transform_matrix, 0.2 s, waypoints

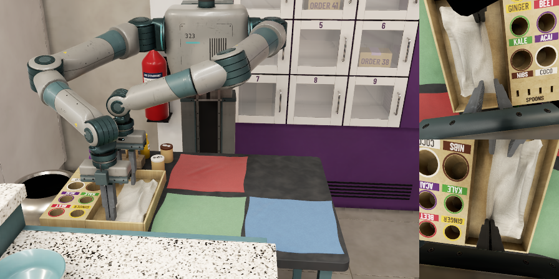R 678 -260 22, 0 0 -100, 8 100 0, 2. L 504 -246 37, 1 0 -100, -7 -100 0, 28. Base. Camera 1724 41 731, -91 -2 -41, -2 100 -1
right matrix: -0.997 0.078 0.001 0.678 0.078 0.997 0.002 -0.260 -0.001 0.002 -1.000 0.022; gripper: 0.002
left matrix: 0.998 -0.068 0.005 0.504 -0.068 -0.998 -0.005 -0.246 0.005 0.004 -1.000 0.037; gripper: 0.028
base: 0.000 0.000 0.000

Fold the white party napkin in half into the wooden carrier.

right matrix: -0.997 0.078 -0.001 0.677 0.078 0.997 -0.002 -0.262 0.001 -0.002 -1.000 0.018; gripper: 0.000
left matrix: 0.998 -0.070 0.000 0.504 -0.070 -0.998 -0.003 -0.239 0.000 0.003 -1.000 0.040; gripper: 0.036
